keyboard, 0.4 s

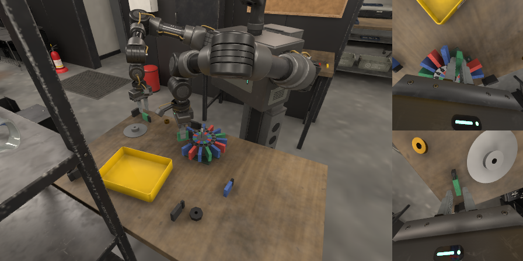R -284 572 954, 0 100 0, -68 0 -74, 25. L -62 524 672, -1 100 0, -28 0 96, 11. Base. Camera 641, -1 60 80, 100 1 0

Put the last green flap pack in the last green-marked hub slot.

R> f32 w1 L> f22 x11
